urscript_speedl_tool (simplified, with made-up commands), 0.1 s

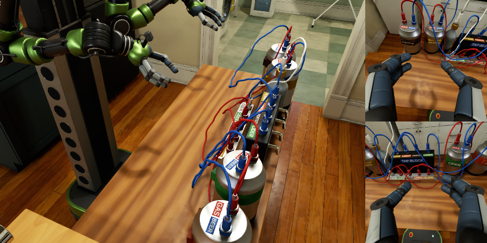R -43 445 778, 80 54 -27, -32 0 -95, 60, tips 0 -39 146, 12 38 146, -12 38 146. L 150 446 1215, 78 54 -31, -37 0 -93, 60, tips 0 39 145, 12 -38 146, -12 -37 147. Base. Camera 747, 0 63 78, 100 0 0

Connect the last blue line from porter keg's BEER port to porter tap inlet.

halt
